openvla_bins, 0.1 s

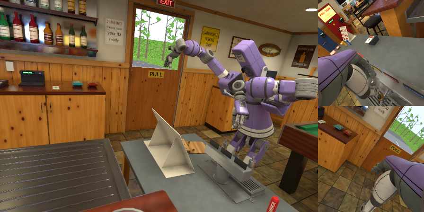R 69 -311 1430, -21 90 39, -33 -44 84, 96, tips 15 -12 123, 21 106 124, 4 106 125, -12 107 122. L 420 106 976, -14 95 29, 4 -29 96, 23, tips 16 -26 124, 25 -64 126, 6 -65 125, -10 -43 56. Base. Camera 670, 12 -95 -30

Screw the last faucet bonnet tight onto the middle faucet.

128 128 128 128 128 128 255 128 128 128 128 128 128 128 128 128 128 128 128 131 132 128 129 123 126 22 128 128 128 128 128 128 128 128 128 128 128 128 128 128 128
